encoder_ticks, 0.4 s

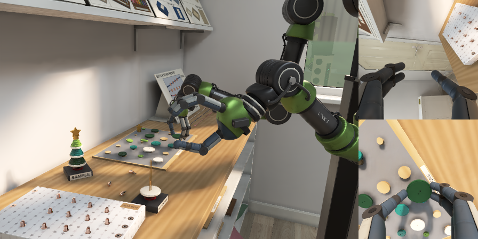R joints 9 1 108 -25 -77 -142, 505 -331 858, 0 0 -100, -67 74 0, 44, tips 0 -30 145, 12 31 147, -12 31 147. L joints 15 -16 144 0 -85 0, 507 336 1093, 96 26 -13, -13 -3 -99, 53, tips 0 35 145, 12 -35 146, -12 -35 146. Torso joints 641. Base. Camera 512 907 1265, -1 -96 -26, -100 0 4
2147,2058,3273,1767,1176,436,44,0,-30,145,12,31,147,-12,31,147,2222,1869,3682,2049,1077,2046,53,0,35,145,12,-35,146,-12,-35,146,641,0,0,2048

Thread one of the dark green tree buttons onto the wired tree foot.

1984,2080,3302,1767,1127,418,29,0,-14,141,12,17,144,-12,17,144,2223,1869,3682,2049,1077,2045,53,0,36,145,12,-34,146,-12,-34,146,641,0,0,2048
